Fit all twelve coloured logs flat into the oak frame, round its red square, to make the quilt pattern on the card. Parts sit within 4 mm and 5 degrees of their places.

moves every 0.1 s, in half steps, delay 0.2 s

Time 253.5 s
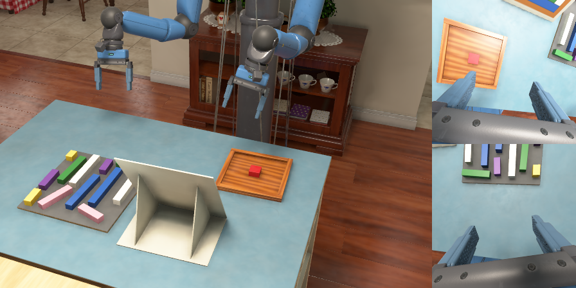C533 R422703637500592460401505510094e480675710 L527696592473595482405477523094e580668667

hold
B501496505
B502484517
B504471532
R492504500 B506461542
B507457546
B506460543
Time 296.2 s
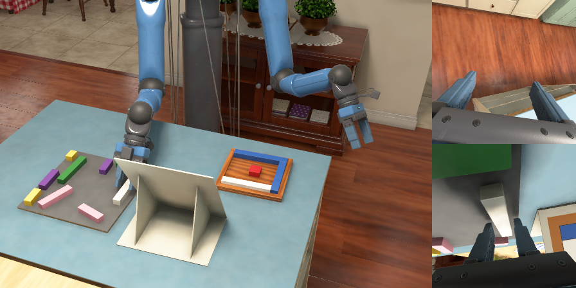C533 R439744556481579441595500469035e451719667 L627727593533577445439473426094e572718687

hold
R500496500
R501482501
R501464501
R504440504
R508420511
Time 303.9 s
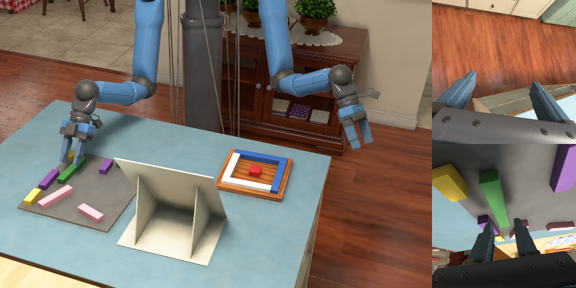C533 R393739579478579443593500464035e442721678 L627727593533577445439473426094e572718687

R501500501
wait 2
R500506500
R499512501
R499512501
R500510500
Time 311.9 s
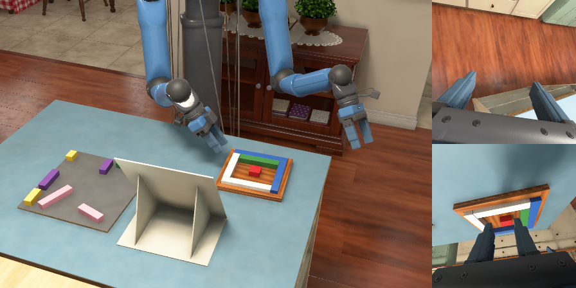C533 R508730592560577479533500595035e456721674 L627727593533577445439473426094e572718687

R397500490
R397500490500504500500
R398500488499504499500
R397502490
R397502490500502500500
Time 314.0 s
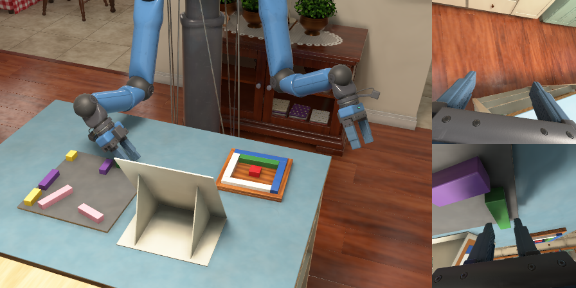C533 R443742586562574475538500592035e439719670 L627727593533577445439473426094e572718687

hold
R500500503500500500482
hold
R500500500
hold
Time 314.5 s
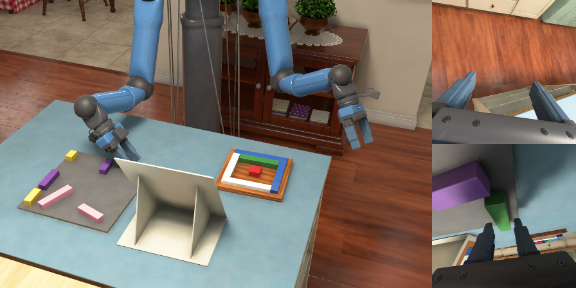C533 R443742586562574475538500592035e440719671 L627727593533577445439473426094e572718687

hold
hold
R500496500
R500482500
R503464500500502500500
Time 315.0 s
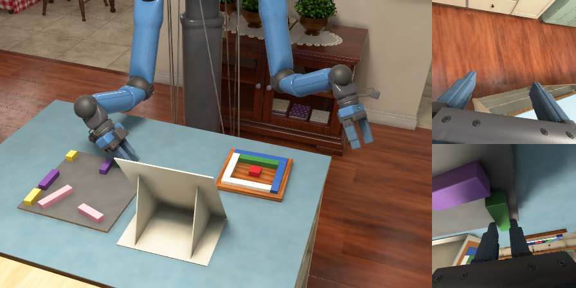C533 R443742586562574475538500592022e440719671 L627727593533577445439473426094e572718687

R517444497500508500500
R538434496500514500500
R565446492500522500500
R588466489500532500500
R598482488500538500500
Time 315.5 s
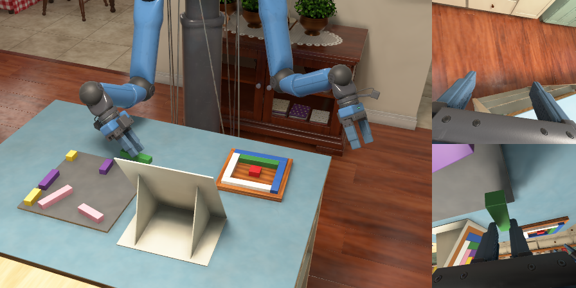C533 R449730585559575469546500589022e441719670 L627727593533577445439473426094e572718687

R598492488500538500500
R598496488500536500500
R596498486500538500500
R595500488500538500500
R596500489500538500500
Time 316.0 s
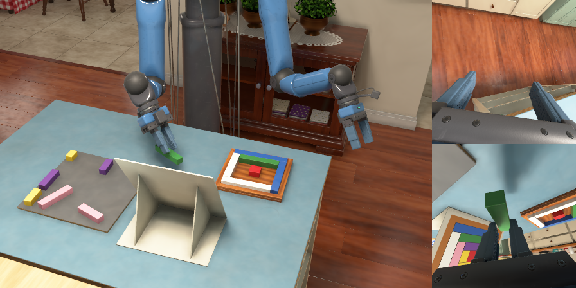C533 R476726581544576452573500568022e450722678 L627727593533577445439473426094e572718687

R596500489500538500500
R596500489500536500500
R596500489500536500500
R595500491501538499500
R595498491501538499500
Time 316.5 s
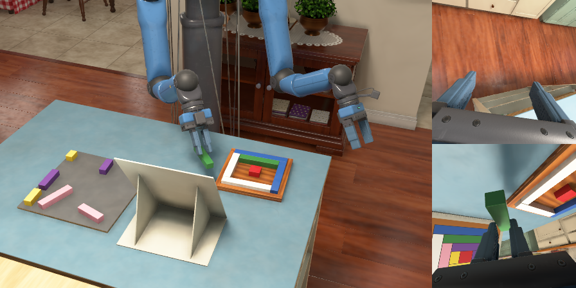C533 R503726578524576439593500537022e458721678 L627727593533577445439473426094e572718687

R595500493503536500500
R595500493501536501500
R596500492500538500500
R596504492501538499500
R592510493501536499500
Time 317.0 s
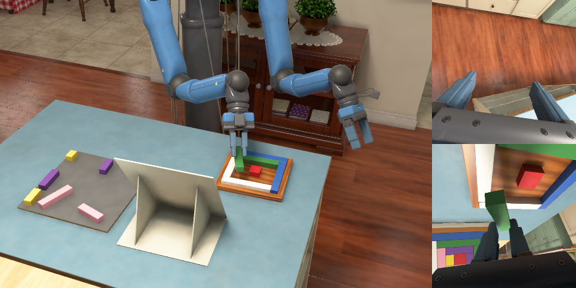C533 R529727575501576436600501502022e476715667 L627727593533577445439473426094e572718687

R579520495501530499500
R562530497501524499500
R537532500501516499500
R516528501
R503516500
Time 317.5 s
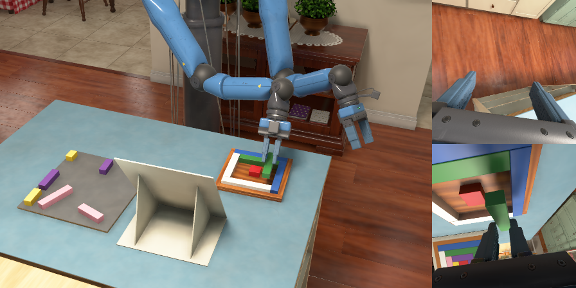C533 R551732574482577439596501473022e497701658 L627727593533577445439473426094e572718687

R500506500499500499500
hold
hold
R497504500
R497508500
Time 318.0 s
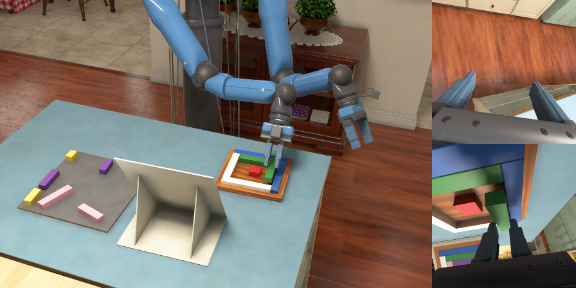C533 R552735574482577439596500471022e499700658 L627727593533577445439473426094e572718687

R499510499
R499508499
R499504499
R500502497
R500504497499500501500
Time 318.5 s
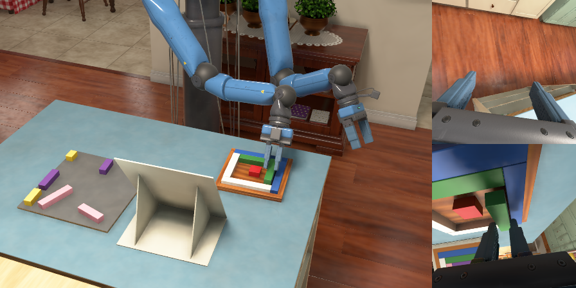C533 R551737574482577439596500471022e499700658 L627727593533577445439473426094e572718687

R501508499
R504512501496500501500
R503512503493500501500
R503512503
R503510503497498500513
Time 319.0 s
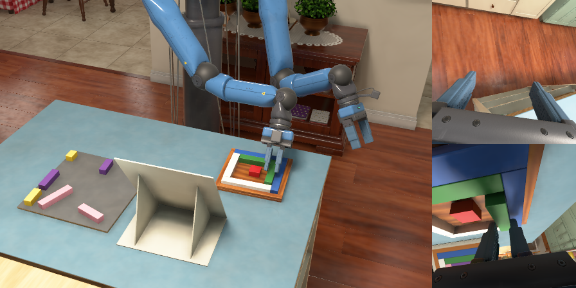C533 R552740573481575437596500471022e499700658 L627727593533577445439473426094e572718687

hold
hold
R500500500500500500500
hold
hold
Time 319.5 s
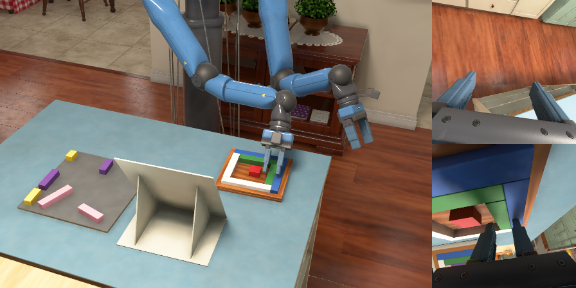C533 R552741574481574435596500472035e499701659 L627727593533577445439473426094e572718687

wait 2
R500484500
R493466499
R470456496500502500500
R443454491500506500500
R419466487500506500500
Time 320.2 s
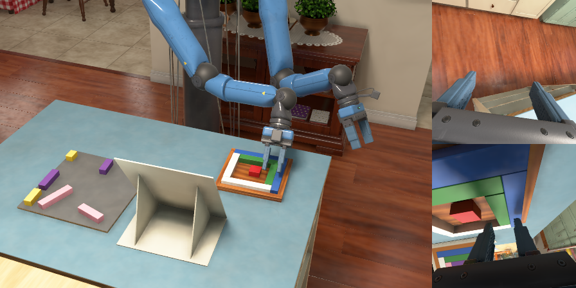C533 R552738574481574435596500472035e499701659 L627727593533577445439473426094e572718687

R403480481500508500500
R394492481501508501500
R394496481501508501500
R395500483500508500500
R394500484500508500500
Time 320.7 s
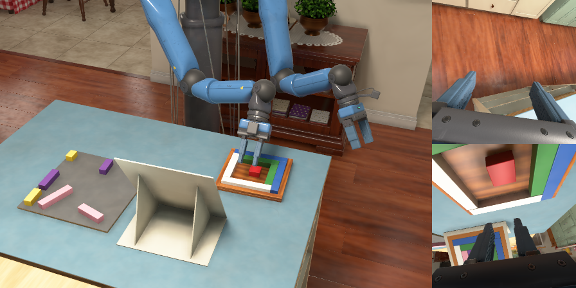C533 R530730570478574437594499467035e487708660 L627727593533577445439473426094e572718687

R394500484501508501500
R395500483501508501500
R395500483500508500500
R395500483500508500500
R395500483500510500500
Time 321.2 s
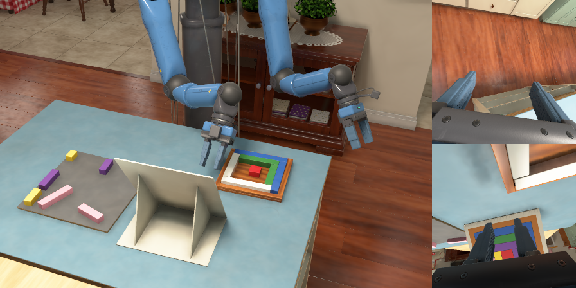C533 R497730565473575440591500459035e471715663 L627727593533577445439473426094e572718687

R395500483500508500500
R395498483500508500500
R395500483501508501500
R395500483501508501500
R397498484500508500500
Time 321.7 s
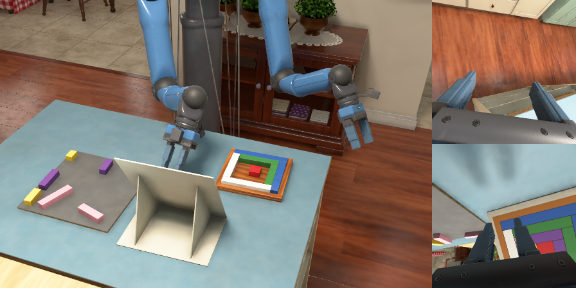C533 R471730560470576442588499453035e463717663 L627727593533577445439473426094e572718687

R395498483500508500500
R394500484500508500500
R395500483500508500500
R397498484500508500500
R397498484500508500500
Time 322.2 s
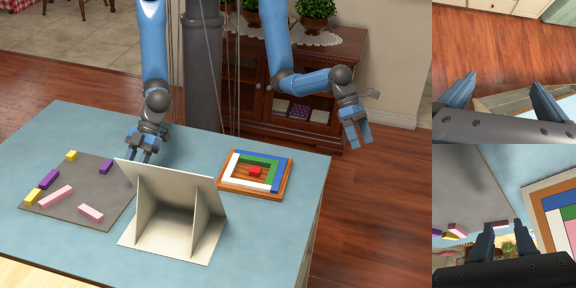C533 R439730555465576445584500446035e453716660 L627727593533577445439473426094e572718687

R395500483500508500500
R395498483500508500500
R397500484500508500500
R397506484500508500500
R401514485501508501500
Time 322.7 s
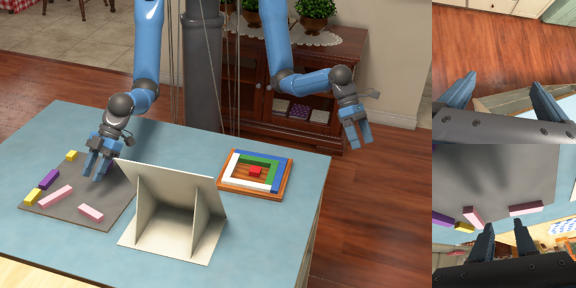C533 R413730550462576448581500441035e445714655 L627727593533577445439473426094e572718687

R419526487
R439536490500504500500
R465532496
R489526500
R499516501
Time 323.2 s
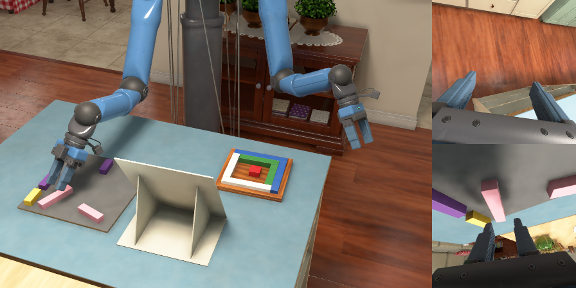C533 R388737546459577451577500436035e436710649 L627727593533577445439473426094e572718687

hold
hold
hold
R501506499
R500512500500502500500
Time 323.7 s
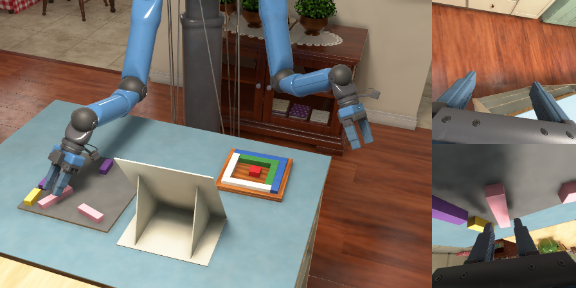C533 R387740546459577451577500436035e436710650 L627727593533577445439473426094e572718687

R500510500
R500508500
hold
hold
R500500500500500500482
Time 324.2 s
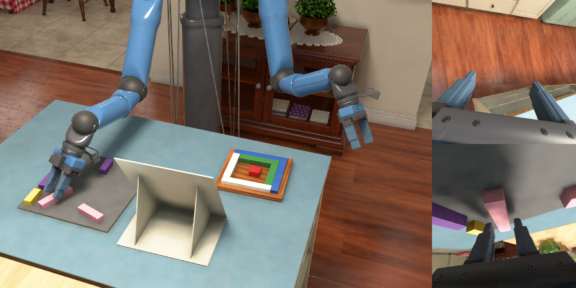C533 R387742546458577451576500435035e436710650 L627727593533577445439473426094e572718687

hold
hold
hold
hold
hold
R499496501
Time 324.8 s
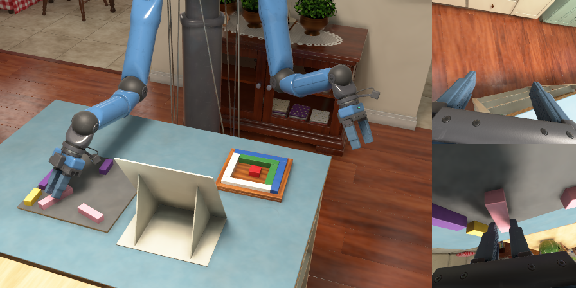C533 R387743546458577451576500435022e436710650 L627727593533577445439473426094e572718687

R499482501
R503466503
R516446507500494500500
R534436514500486500500
R559446526500476500500
R582464534500468500500
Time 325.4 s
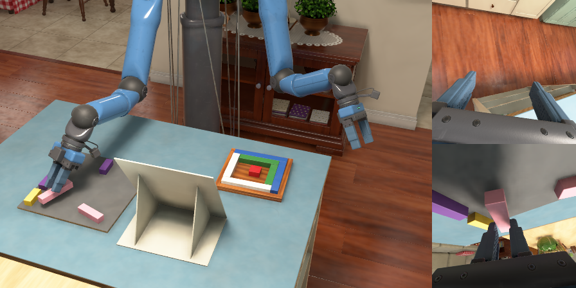C533 R389735547459577450577500437022e436710650 L627727593533577445439473426094e572718687

R592482539501464499500
R593492540501462499500
R595498539501462499500
R595500536501462499500
R596500534501462499500
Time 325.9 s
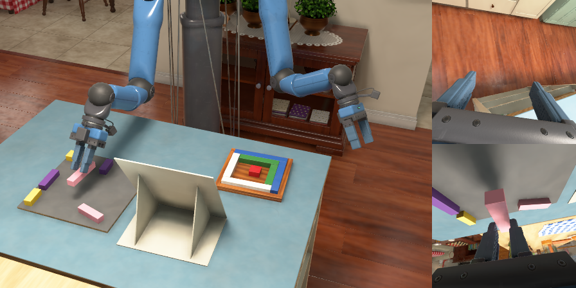C533 R410726556475577441592500461022e442716660 L627727593533577445439473426094e572718687

R595500533500462500500
R596502532500462500500
R597502530501462499500
R597500524501462499500
R597500522501462499500
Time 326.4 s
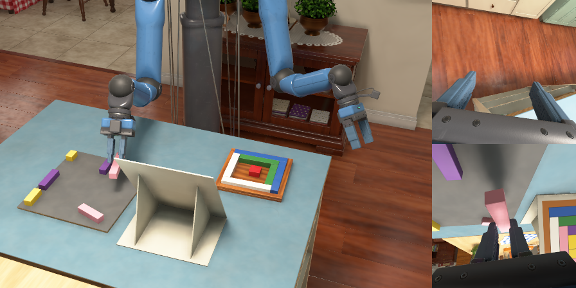C533 R436726565497577437600500496022e447720672 L627727593533577445439473426094e572718687

R597502522501462499500
R597502519500462500500
R599500515500462500500
R599498512503464500500
R596498509503464500500
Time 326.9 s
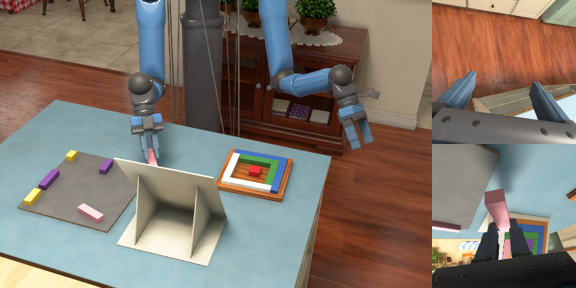C533 R462727571519578440595500531022e451721676 L627727593533577445439473426094e572718687

R596500506500462500500
R596500503500462500500
R598498502501464499500
R598498499501464499500
R598500496500462500500
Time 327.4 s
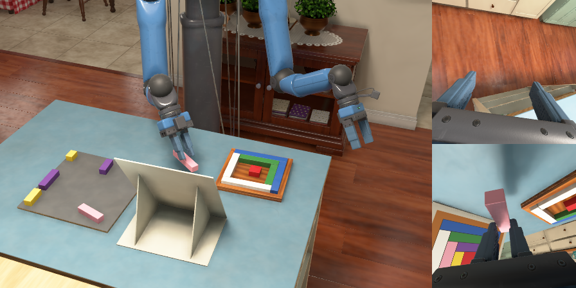C533 R489727573538579451579501562022e455720671 L627727593533577445439473426094e572718687

R598500493500462500500
R598500493500464500500
R596504492500464500500
R593510492500466500500
R581522493500470500500
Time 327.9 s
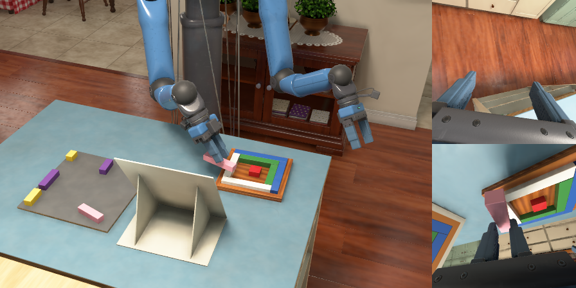C533 R517727572552579468552500585022e463715659 L627727593533577445439473426094e572718687

R564530493500476500500
R538530496500486500500
R514526497499494499500
R503514500
R497504500500500500500
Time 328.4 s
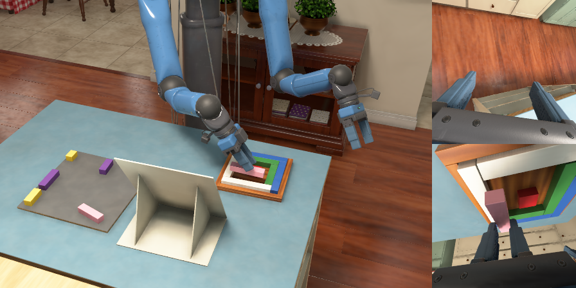C533 R537734570558580483529500596022e471709651 L627727593533577445439473426094e572718687

hold
hold
R501504499
R501510499
R500510500
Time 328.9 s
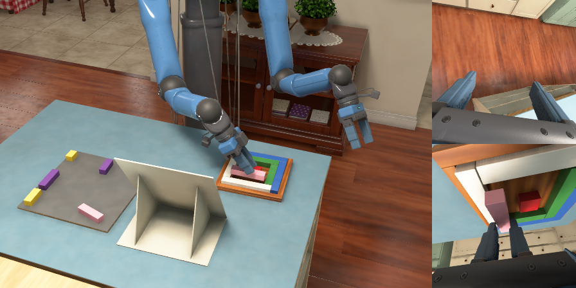C533 R537735570558579483528500596022e470710651 L627727593533577445439473426094e572718687

R500508500
R503504500
R503502500
R501504499
R500508497
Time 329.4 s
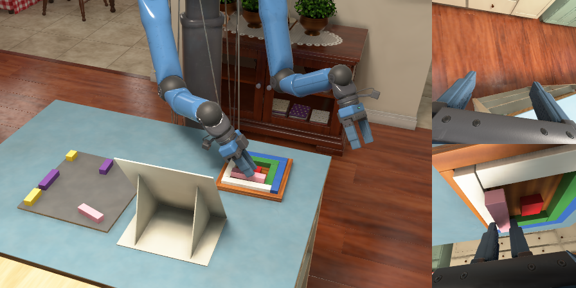C533 R537738570558579483528500596022e470710651 L627727593533577445439473426094e572718687

R499512499499500496500
R496512499497500494500
R497510500499500496500
R497508500500500497513
hold
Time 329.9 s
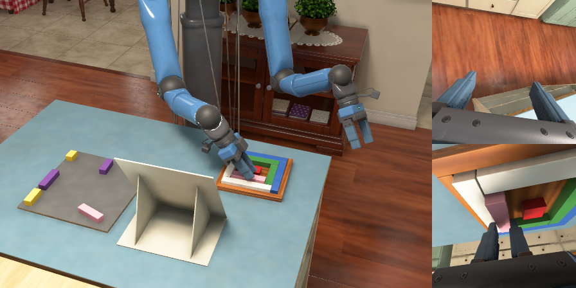C533 R537740570560578482528500596022e470710652 L627727593533577445439473426094e572718687

hold
hold
hold
R500500500
hold
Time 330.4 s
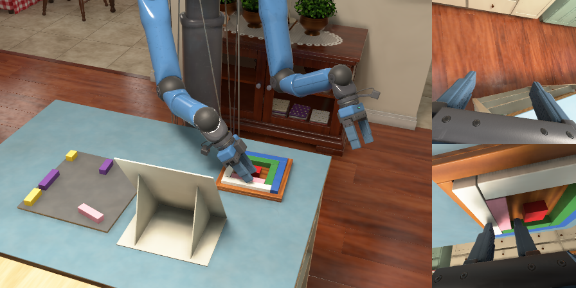C533 R537741570561577482528500596035e469711652 L627727593533577445439473426094e572718687

hold
R500482500
R497460500
R486438500500502500500
R469426503
R442428501500504500500
R417442501500506500500
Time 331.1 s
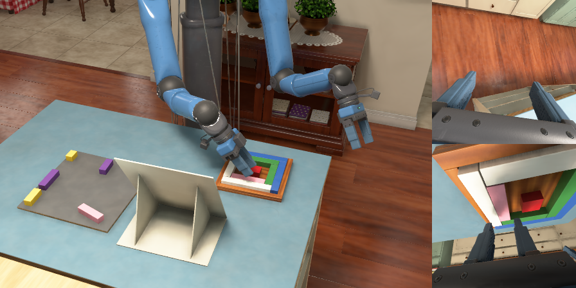C533 R535734570561577482529500596035e469710651 L627727593533577445439473426094e572718687

R398466502501508501500
R390484500501508501500
R388494495501508501500
R388500492501508501500
R388502487501508501500
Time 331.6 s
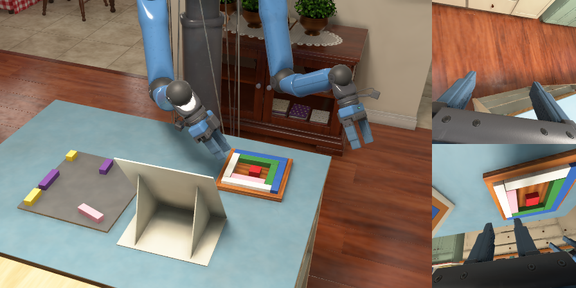C533 R512720570559578478535500594035e461712652 L627727593533577445439473426094e572718687

R388502481500508503500
R390500477500508503500
R393500471501510501500
R396500463503510503500
R397500456501508504500
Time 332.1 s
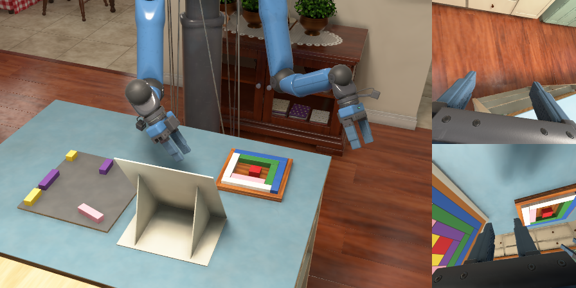C533 R481720565556578474542500591035e450712651 L627727593533577445439473426094e572718687

R398500451500508503500
R401500449501510501500
R406500442501510501500
R407500437500510503500
R410504435500510503500
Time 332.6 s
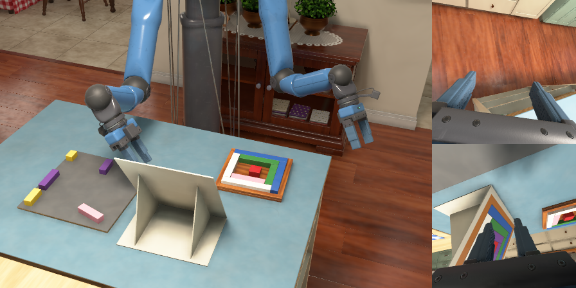C533 R450721552552580470550499586035e436703639 L627727593533577445439473426094e572718687

R413512432500510503500
R420530433500508503500
R430550440500508503500
R451564459
R472568477499504501500
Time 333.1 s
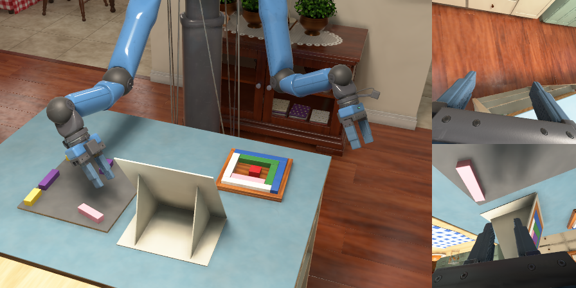C533 R429724535549581467556499583035e427690628 L627727593533577445439473426094e572718687

R487556490
R496538496
R501518499
hold
hold
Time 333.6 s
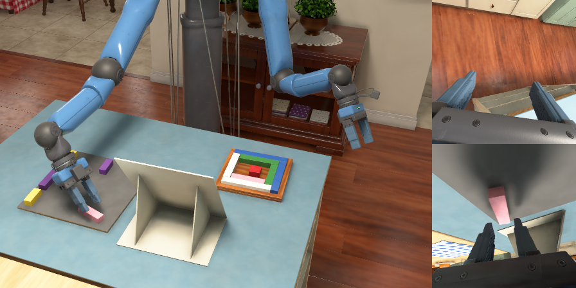C533 R421739529548581466558499581035e422680622 L627727593533577445439473426094e572718687

R500500500
hold
hold
R500506500
R500510503
R500510503
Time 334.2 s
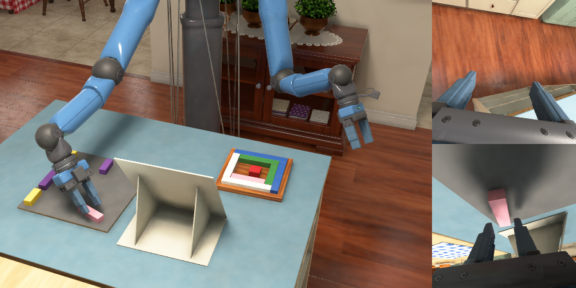C533 R421740529548581466559500581035e422680622 L627727593533577445439473426094e572718687

R499508501
R499504501
hold
R501500501500500500482
hold
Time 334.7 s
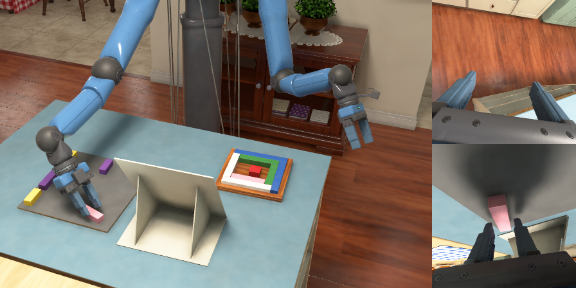C533 R421743529548581466559500581035e422680622 L627727593533577445439473426094e572718687

hold
R500498500
hold
hold
R500496500
R500482500
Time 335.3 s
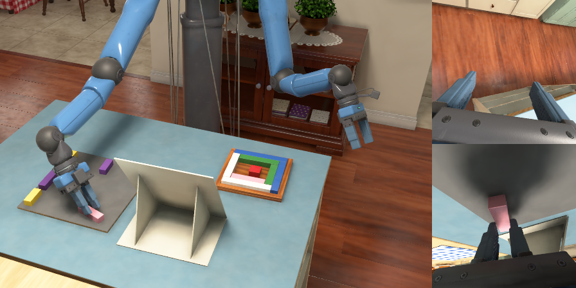C533 R421743529548581466559500581022e422680622 L627727593533577445439473426094e572718687

R500466503
R506454514500504500500
R513446527500506500500
R521454544500510500500
R527466558500514500500
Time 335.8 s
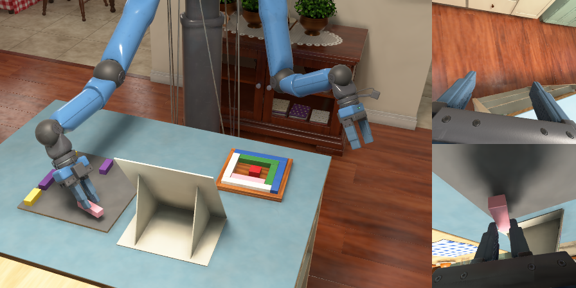C533 R421736530547581465560500580022e423685625 L627727593533577445439473426094e572718687

R531478571501516499500
R538484581501520499500
R545492591501522499500
R551498594503524500500
R553500591501526501500
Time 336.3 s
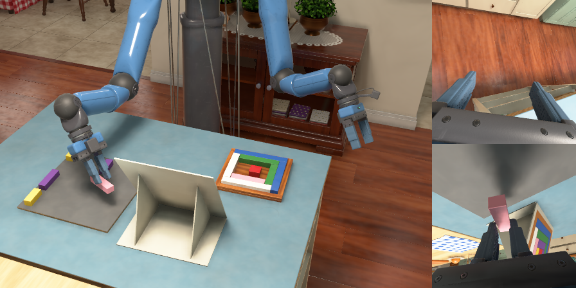C533 R429727547541581459571500571022e431704643 L627727593533577445439473426094e572718687

R559500588500526500500
R563500584501526499500
R569502578503528500500
R575502572503528500500
R582500563501530499500
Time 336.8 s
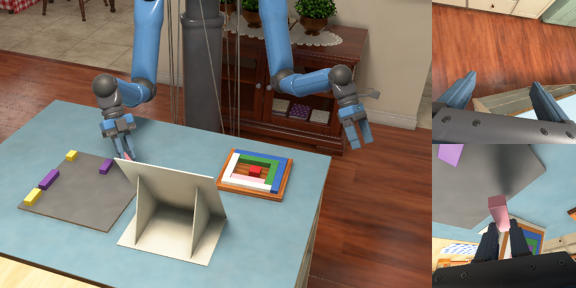C533 R444727572529582450586500551022e444719668 L627727593533577445439473426094e572718687

R589500553501530499500
R595500541501530501500
R597500530501528501500
R600500519501528499500
R602502509501528499500
